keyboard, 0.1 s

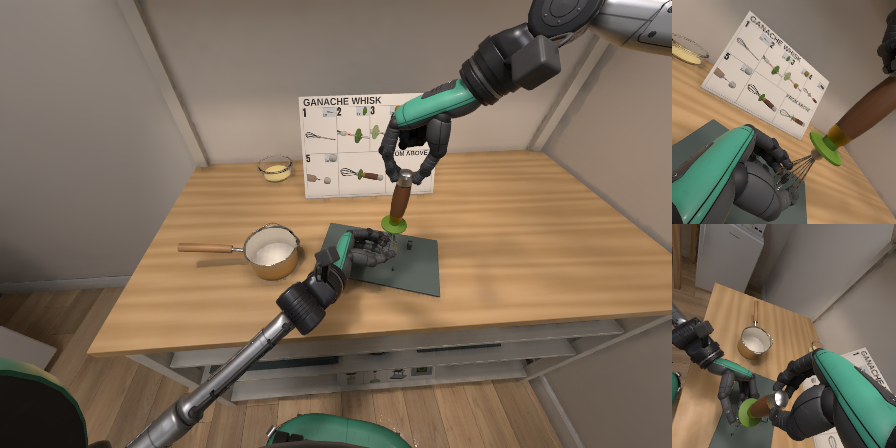R 108 223 325, -2 100 -4, -90 0 44, 17, tips 15 30 125, 25 62 125, 6 61 125, -10 43 56, -22 41 51. L 99 403 324, 93 25 25, 26 -1 -97, 21, tips 14 -27 124, 21 -61 125, 3 -64 126, -13 -56 122, -28 -59 109. Base. Head 9 41. Camera 521, -1 72 70, 100 1 0

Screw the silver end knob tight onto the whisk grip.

R> e10 x15 L> x15
